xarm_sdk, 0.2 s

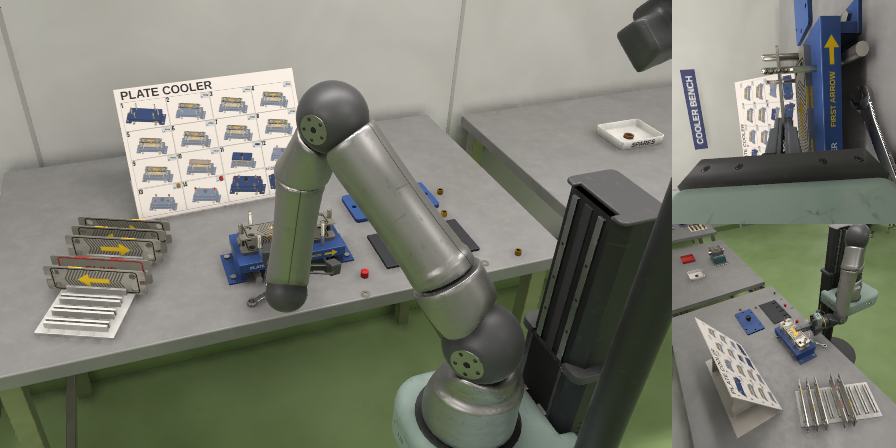R 199 -489 90, -26 -96 -13, 0 14 -99, 2. Camera 461 558 856, -27 -77 -57, -95 32 2
arm.set_servo_cartesian([199.3, -489.2, 89.7, -97.7, -2.3, 165.0])
arm.set_gripper_position(16)

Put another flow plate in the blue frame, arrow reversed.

arm.set_servo_cartesian([199.8, -489.3, 83.3, -101.4, -3.2, 165.2])
arm.set_gripper_position(1)
